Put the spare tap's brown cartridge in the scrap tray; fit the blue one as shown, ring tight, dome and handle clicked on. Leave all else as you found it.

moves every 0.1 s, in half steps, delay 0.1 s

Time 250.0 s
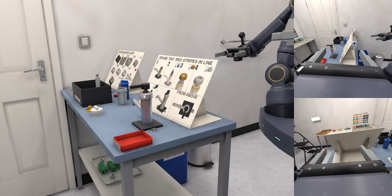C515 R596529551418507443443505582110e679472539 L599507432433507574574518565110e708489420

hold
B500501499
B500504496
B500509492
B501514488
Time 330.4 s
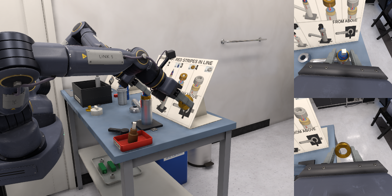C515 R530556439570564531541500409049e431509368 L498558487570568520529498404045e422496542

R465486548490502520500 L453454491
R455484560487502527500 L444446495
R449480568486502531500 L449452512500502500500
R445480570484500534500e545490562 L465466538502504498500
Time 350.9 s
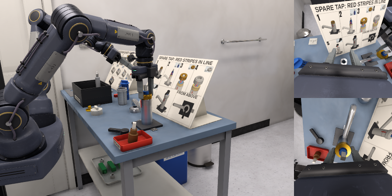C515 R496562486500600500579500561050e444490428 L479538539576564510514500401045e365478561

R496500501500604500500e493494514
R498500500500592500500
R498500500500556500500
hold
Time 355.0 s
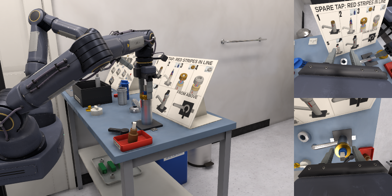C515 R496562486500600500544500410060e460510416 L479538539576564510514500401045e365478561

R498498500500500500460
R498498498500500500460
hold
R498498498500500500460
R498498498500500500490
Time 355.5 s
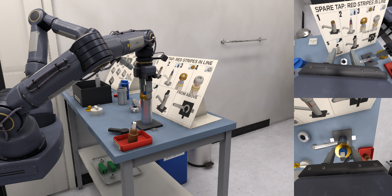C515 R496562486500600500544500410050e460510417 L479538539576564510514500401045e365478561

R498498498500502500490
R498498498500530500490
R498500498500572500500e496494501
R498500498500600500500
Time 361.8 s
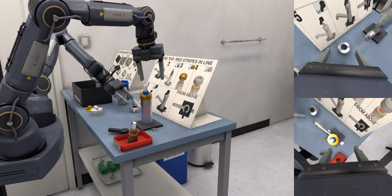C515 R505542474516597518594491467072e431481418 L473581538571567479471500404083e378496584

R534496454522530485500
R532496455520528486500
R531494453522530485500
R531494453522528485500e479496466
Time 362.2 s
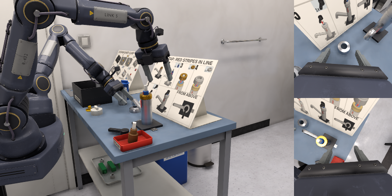C515 R512541464531591528583488446072e425479411 L473581538571567478471500404083e378496584

R533494452522528485500
R533494452520530486500
R533494452522530485500
R533492450521528483500
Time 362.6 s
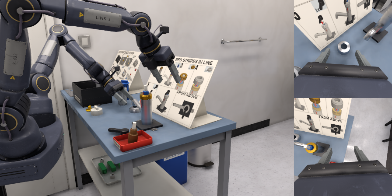C515 R520540454548581533568490427072e420478405 L473581538571567478471500404083e378496584

R531494451520528486500
R533494450522528485500
R531494453520528486500
R528492456518526486500
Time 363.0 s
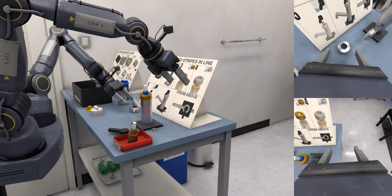C515 R527539443563570533550496414072e417478402 L473581538571567478471500404083e378496584

R520494467514520489500
R512496479509512494500
R504498489504506497500
hold
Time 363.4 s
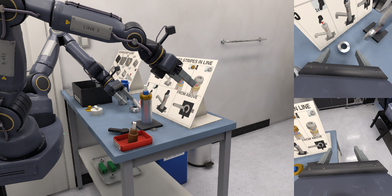C515 R530538438570565531541500409072e417478401 L473581538571567478471500404083e378496584

R498498500
hold
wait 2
L511512494
L522524489
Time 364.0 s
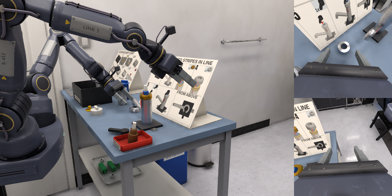C515 R530538438570564531540500409072e417478401 L473581538571567478471500404083e378496584

L532534485
L531534483
L526528487
L517518492
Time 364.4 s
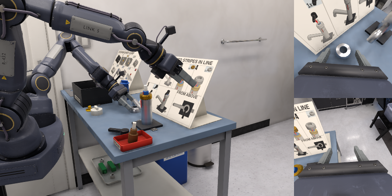C515 R530538438570564531540500409072e417478401 L479588535570568478471500404083e387506590

L507508496
hold
hold
hold
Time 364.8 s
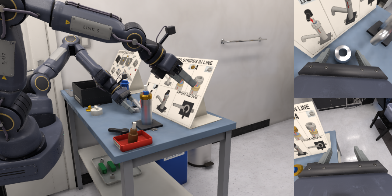C515 R530538438570564531540500409072e416478401 L482591534571567478471500404083e391510591

hold
L498498500500500500460
L500498500500500500460
L500498498500500500460
L498500498500500500460
L498500500500500500460
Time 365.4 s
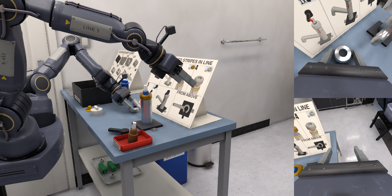C515 R530538438570564531540500409072e417478401 L482591534570568478471500404057e391510591

L498500500500500500490
L498490500500500500490
L498472498500500500490
L499448496
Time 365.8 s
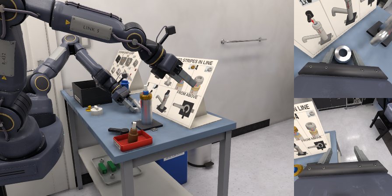C515 R530538438570564531540500409072e417478401 L482590534570568478471499404057e390509590

L499428494
L500414490e465420440
L503408485e464450463
L505412483e468474482
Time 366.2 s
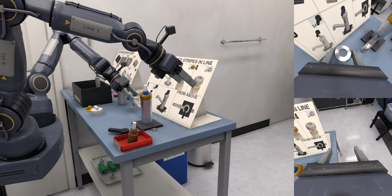C515 R530538438570564531540500409072e417478401 L483571532571568478471500404057e383492578

L505406483500502500500
L503400477
L507398472498504500500
L509402463
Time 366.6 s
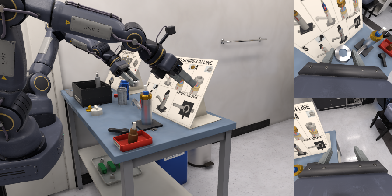C515 R530538438570564531540500409072e417478401 L484550527570568477469500405057e377489577

L514416450500504500500
L519436433500506500500
L525462415500506500500
L530486406500506498500
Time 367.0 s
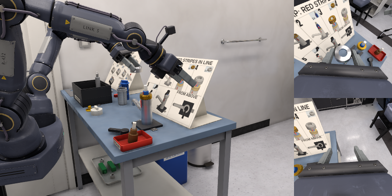C515 R530538438570564531540500409072e417478401 L488536513569568474466499406057e385488573

L531504402500508498500
L527514405500508498500
L525518411500508498500
L520522429500506500500
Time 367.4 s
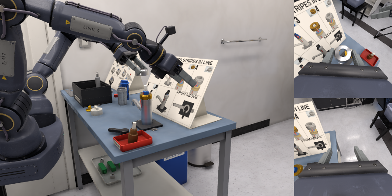C515 R530538438570564531540500409072e417478401 L495539493568568471460500408057e401490565

L513536452500504500500
L505548474
L498554492
L498550498
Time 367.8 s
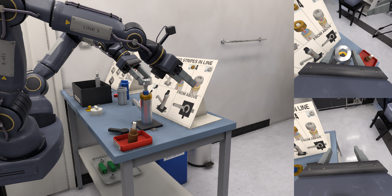C515 R530538438570564531540500409072e416478401 L497547485567568469459500409057e407492562

L496536501
L496518501
L498508500
hold
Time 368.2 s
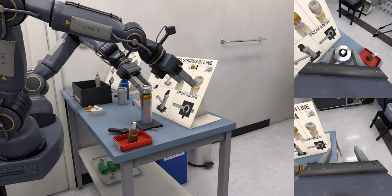C515 R530538438570564531540500409072e416478401 L497554485567568469459500409057e409493561

hold
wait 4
L496500503
L498504500
L498508500
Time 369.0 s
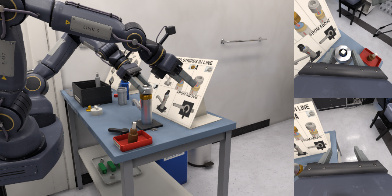C515 R530538438570564531540500409072e416478401 L497555485567568469459500409057e409493561

L498510498
L498510498
L498510500
L498512500
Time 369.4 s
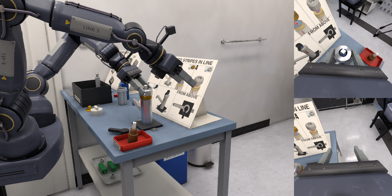C515 R530538438570564531540500409072e416478401 L497557485567568469459500409057e410494561

L496512501
L496508501
L498504500
hold
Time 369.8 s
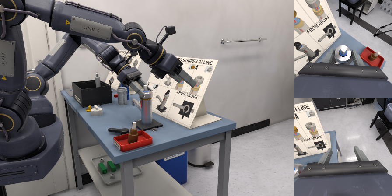C515 R530538438570564531540500409072e416478401 L497559485567568469459500409057e411494560

hold
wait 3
L498496502
hold
hold
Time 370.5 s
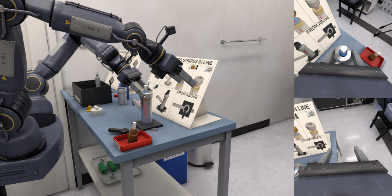C515 R530538438570564531540500409072e416478401 L497559485567568469459500409057e411494561

L498506502
L498514502
L498518502
L496524503
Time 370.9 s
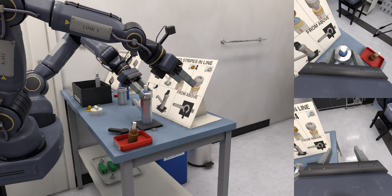C515 R530538438570564531540500409072e417478401 L497560485568566469459500409057e411494560

L496524503
hold
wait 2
L498516502
L498508502
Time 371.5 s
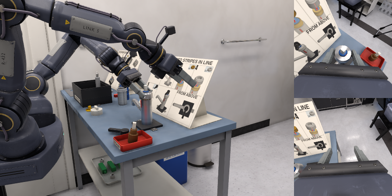C515 R530538438570564531540500409072e417478401 L497560485568566469459500409057e411494560

L498500502
L498494502
L498492502
hold
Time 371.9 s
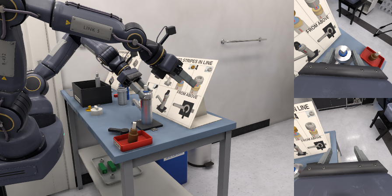C515 R531539438570564531540500409072e417478401 L497560485567568469458500409057e411494560

hold
hold
L496498501500500500500
hold
hold
hold
L498498500
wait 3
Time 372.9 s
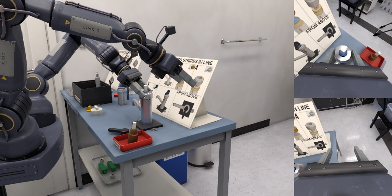C515 R530538438570564531540500409072e416478401 L497560485567568469458500409057e411494560

L498498500500500500522
hold
hold
hold
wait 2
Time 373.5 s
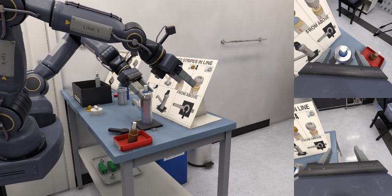C515 R530538438570564531540500409072e416478401 L497560485567568469458500409079e411494560

L495496503
L485484507
L472470512
L456460515500502500500
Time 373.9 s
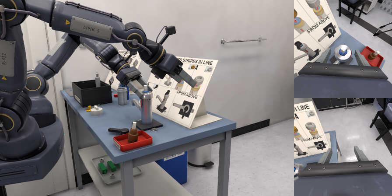C515 R530538438570564531540500409072e416478401 L496558486567568469458500409079e410493561

L447460511500506500500
L450474494500512498500
L454490477500518498500
L453504461498526500500
